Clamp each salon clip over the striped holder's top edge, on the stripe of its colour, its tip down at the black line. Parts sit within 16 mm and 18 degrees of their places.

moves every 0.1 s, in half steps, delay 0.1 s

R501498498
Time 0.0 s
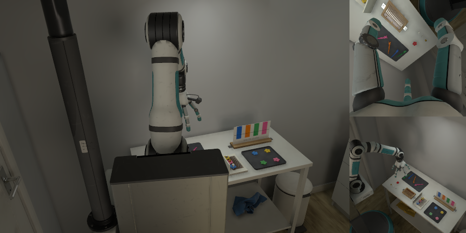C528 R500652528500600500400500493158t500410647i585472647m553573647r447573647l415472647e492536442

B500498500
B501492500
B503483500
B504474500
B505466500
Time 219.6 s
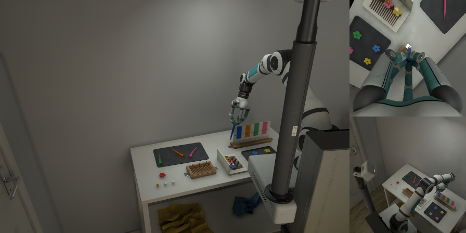C528 R580693592475594476497524597009t500487646i509498646m508510645r495511644l491500645e610584519

R495496493506502484500
R495496493504500483500i471512475r509479485l528501480
R495496493503500484500
R498498496503502490500
hold
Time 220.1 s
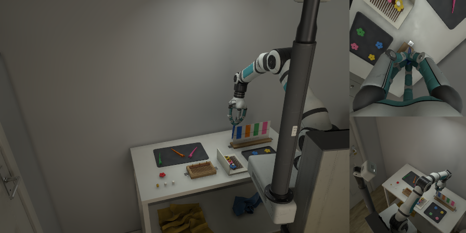C528 R578693591488597481501520598009t500487646i509498646m508510645r495511644l491500645e606582516

hold
hold
R498498496501500493500t501520487i471513475m481481481l528500480
R495498496503500484500
R494498495504500480500
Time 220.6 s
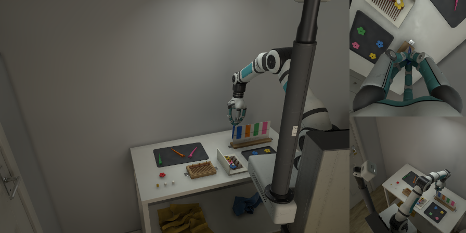C528 R578693591494598482502518598009t500487646i509498646m507510645r495511644l491499645e604582516

R494498495504498480500
R495498496505490481500
R497498495505482481500
R495498493505478481500
R495498493504476483500
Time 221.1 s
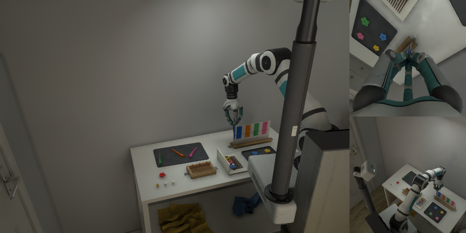C528 R577693591513598488493513599009t500488646i509499646m507510645r494511645l490499645e598582514

R498498493503480484500
R498500493503484487500
R500500494502492491500
hold
hold
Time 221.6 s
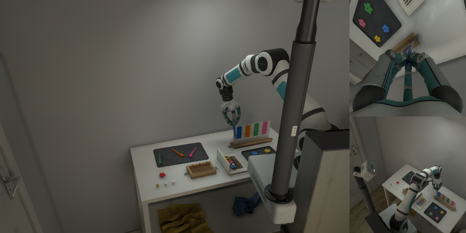C528 R576693591524597492482512598009t500488646i508499646m506511645r494511645l490499646e595582513

R501496496501500498500
R500494497501500496500t501519488m483479480r511479484
R498492496501500493500
R497488497502498491500
R495484496503496490500
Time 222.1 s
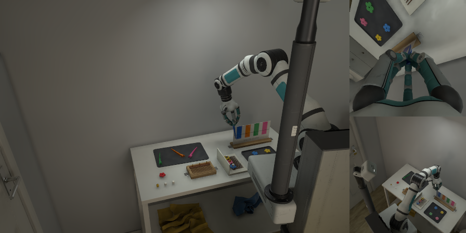C528 R576693590529596493481512597009t500488646i508499646m506511645r494511645l490499646e593583512

R494480495503496487500
R495482496503496487500
R495486496503496487500
R495486496502498488500
R497488497502500491500t500519487m485478480r513480483l528503479
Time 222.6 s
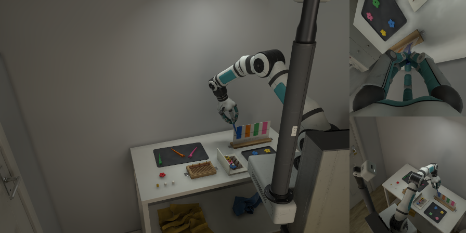C528 R574689590540592497479512597009t500487646i508500646m505511645r493511645l490498646e590583511

R498490499504500493500
R498492499502500494500
hold
R501496498r513481484l528505480
hold
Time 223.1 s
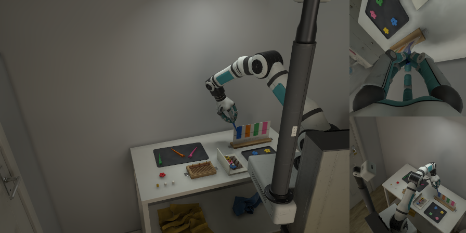C528 R574688590544590498480512597009t500487646i508500646m506511645r493511645l490498646e588584511

hold
R507496501498500506500
R514494502498500512500i471510476r514481484l528506479
R520492504497500516500
R523492504496500517500
R526494506496500520500
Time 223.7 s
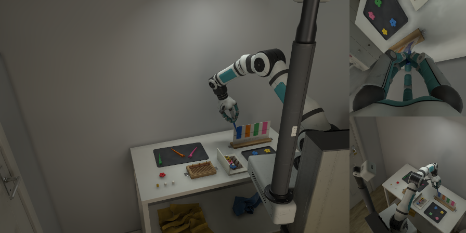C528 R576687590535593496479512597009t500487646i508499646m506511645r493511645l490498646e593581511

R527494505495500522500
R529494506495500522500i471510476m486478481l528507479
R529496506495500522500
R527496505495500522500
R526498506495500519500
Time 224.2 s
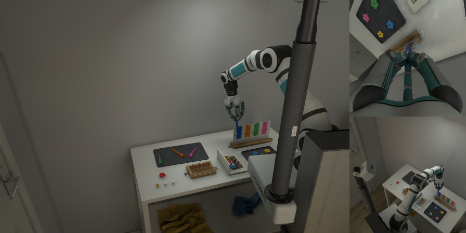C528 R582687592516598491476513596009t500487646i508499646m506511645r493511645l490498646e601578511

R523498504497500516500
R519498503497500513500
R512498502499500507500
R507498501
Ri471509476r515482484l528508479
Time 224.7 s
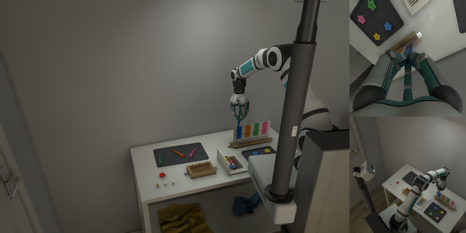C528 R585687593504599488474513596009t500487646i508499646m506511644r493511645l490498646e605578512

hold
hold
R507498501
R512500502
R514500502t499519487m487477480l528508478
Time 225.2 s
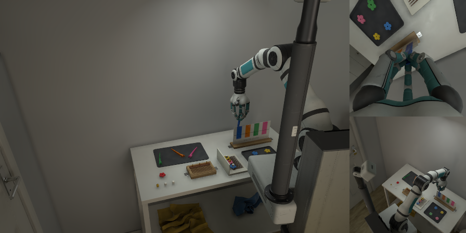C528 R586687593504599488474513596009t500487646i508499646m506511644r493511645l490498646e605578512

R516500503
R514500502
R513500500
R507500501
R501500498
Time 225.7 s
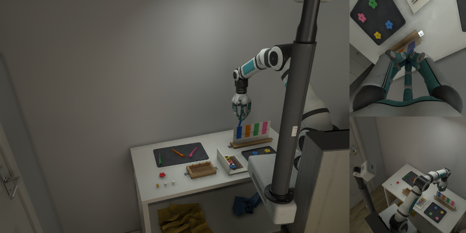C528 R588687594504599488474512596009t500487646i508499646m506510644r494511645l490499646e606578513

R497500497t499519487i472509477m487478482
R493500496
hold
R497500497
hold
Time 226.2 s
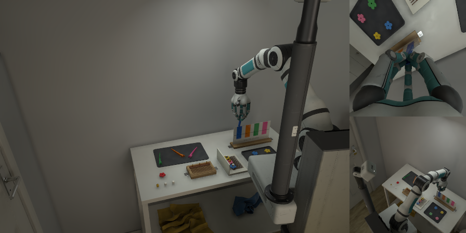C528 R587687593505599488474512596009t500487646i508499646m506510644r494511645l490499646e606578512

hold
hold
R500500497501500496500
R498500499503500490500
R497500497503500487500t499519487l528509477
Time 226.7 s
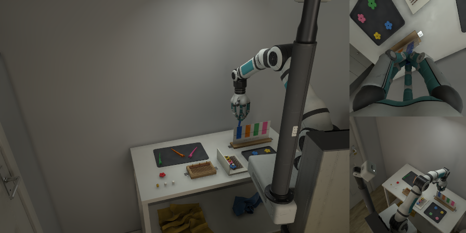C528 R586687593507599489475512596009t500487646i508499646m506510644r494511645l490499646e604578512

R497500497502500488500
hold
R503500500501500498500t499519487
Rt499519487
Rt499519487
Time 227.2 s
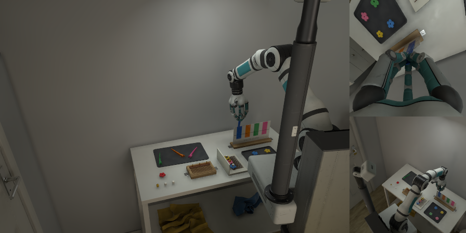C528 R585687593513599490475513596009t500487646i508499646m506510644r494511645l489499646e603578512

Rt499515491i478507484m490483487r511485488l522507484
Rt500505497i492502495m496494496r504495496l508503495
Rt500499500i501500500m500501500r500501500l499500500
hold
R503500497m500501500r500501500
Rt500500499i500500499m500501499l500500499
Rt500498499i502500499m501502499r499502499l498499499
Rt500493499i509497499m504505500r496505500l492497499
Rt500490500i515494500m507508502r493508501l488494500
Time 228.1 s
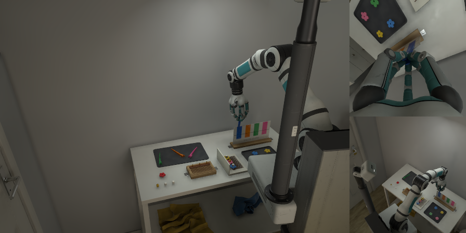C528 R586687593513599490475513596015t500484646i511498645m508513644r492514645l486498646e603578512

Rt500493500i513495501l491495500
Ri507497502r496503502l495497501
Rm501501501r499500501
R501494498
R503478497i499500500
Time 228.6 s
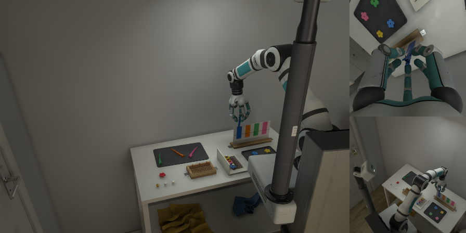C528 R586687593513599490475513596033t500475646i524493647m514520646r486520647l476492647e603578512

R504462493l501500500
R506458487
R507462482
R506478484
R504492493
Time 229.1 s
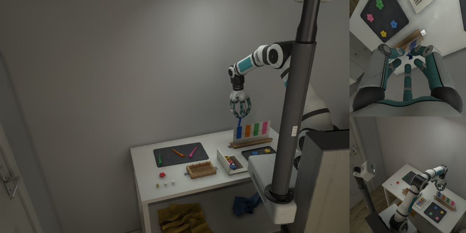C528 R586679590513599491475512596032t500475646i523493647m514520647r486520647l477492647e604573507

hold
hold
Rt500500501i500499500m501500500r499501500l499500500
Rt500491504i513495504m506508503r494508503l487496504
Rt500472506i540487506m518525506r482525506l464488507
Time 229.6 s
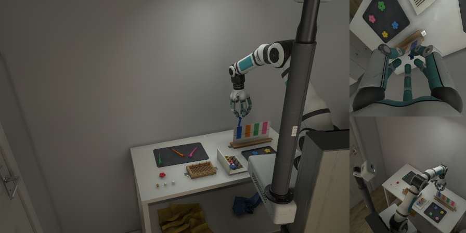C528 R586678590513599490475513596033t500475647i524492647m514520647r486520647l476492647e604573507

Rt500450504i572477493m529539504r471539504l433478496
Rt500449498i571477482m529541498r470540498l432478485
Rt500463494i547485481m523532494r477532494l446483477
Rt500481494i521493487r487518494
Ri511497491
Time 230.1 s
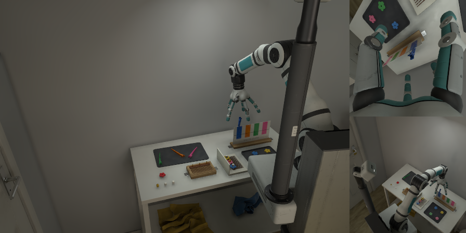C528 R586678590513599490475513596153t500414648i604466637m549568649r451568649l397467637e604573507

Ri508498493l494498495
hold
R498498499500498500500t500506500m499499499r501499500l498499498
R480504493499486502500t500511500i501499499m497496499r503496500
R457512490497472503500t500513500m495493500r505493500
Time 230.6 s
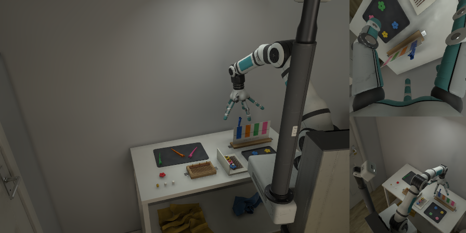C528 R586679590514599491474513596158t500413647i613464629m552572647r448572647l387464629e603573507

R428522484495454506500t500510500m495492500r506492500
R406528481494438508500t500507500m494492500r506492500
R396530481494432508500t500505500m494492500r506492500
R395532479494432510500t500504500m494492500r506491500
R395534479494432510500t500504500m494491500r506491500
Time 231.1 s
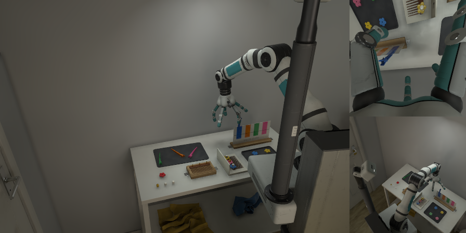C528 R562686586513599492429515568130t500428647i613463629m543559647r457559647l387463629e592579508

R397536479495432509500t500506500m494491500r506491500
R396540478497432510500t500507500m493491500r506491500
R396542478497432510500t500507500m493491500r507491500
R397546479497430510500t500507500m493491500r507491500
R397552479499430510500t500507500m493490500r507491500
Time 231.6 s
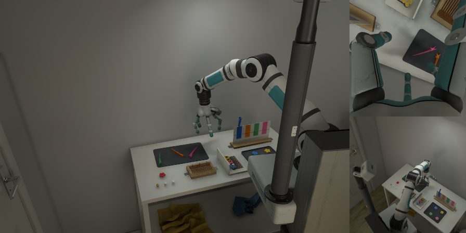C528 R532698580509599494401510509102t500437647i613463629m533546647r467546647l387463629e577591509

R397554479501432511500t500508500m493490500r507491500
R397554479501434511500t500508500m493490500r507490500
R400556482503436513500t500509500m493490500r507490500
R410558482504440511500t500510500m493490500r507490500
R441556487504460508500t500511500m493491500r507490500
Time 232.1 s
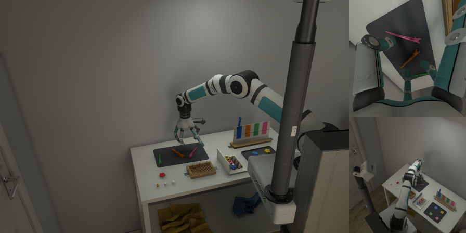C528 R503714575502600498415501447070t500450647i613463629m523532647r477532647l387463629e564609509

R474550494502482504500t500511500m493491500r507490500
R494528498500494503500t500511500m496495500r504495500
Rt500511499m497496499r503496499
Rt500511499
Rt500503499i499500501m498496499r503496499
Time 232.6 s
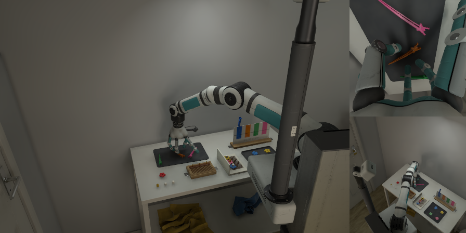C528 R497723574500600499423499436042t500467646i613463629m516522647r484522647l387463629e561615509

Rt500509496i497501503m494491496r507491496l504501504
Rt500501500i499500500m500500501r500501500l500500501
R503506497t500502502m500500501r500500501
R501520493502502501500m499499502r500499502
R499528492t500503501i503499497
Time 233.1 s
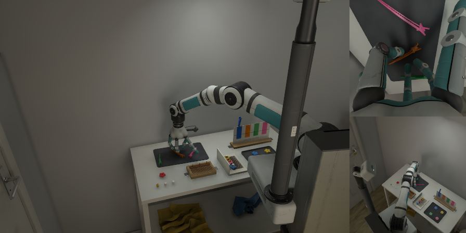C528 R497724574500600499423499436033t500473646i609464632m514519646r487519646l388464630e561616509

R501528496500502500500t500505500m497496500r503496500
R503520497t500506500i504499496m497495500r503496500
R503508497t500505500m497495500r503496500
Rt500505500m497495500r503495500
Rt500506500m496495500r504495500
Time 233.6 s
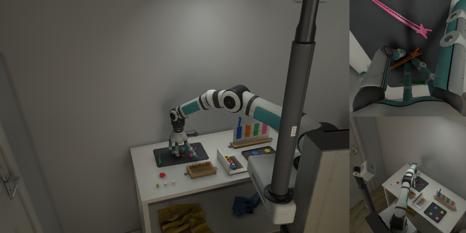C528 R496730573499600499422499437019t500480647i609464633m510513647r490513647l388464630e560619509

Rt500506500m496495500r504495500
Rt500506499m496495499r504495499
Rt500506500m495494501r504494500
Rt500501500m495494501r505494501
Rt500504497i503499497m496495496r505495497
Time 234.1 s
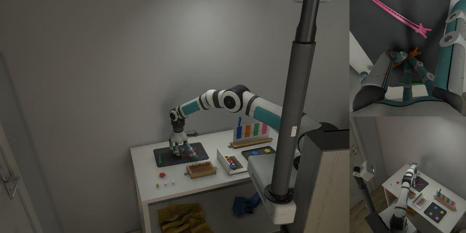C528 R496729573499600499422499437007t500486648i609464633m506507649r493508649l388464630e561618509

Rt500507495i499500500m496496493r505495494l503501503
Rt500509496i497501503m495495494r506495494l506502505
Ri496501503m494494495r506494495l507502506
Ri498501502l505502504
Ri498501502m495494496l502501502
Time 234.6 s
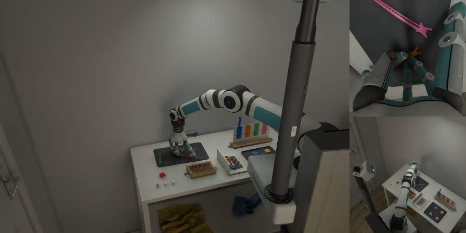C528 R496729573499600499422499437005t500487647i604466637m506507648r494507648l396466637e561619509

Ri497501502
R503486497i498501501l502501501
R501462493
R489442470500504500500l502500501
R471438432498512499500l504501503
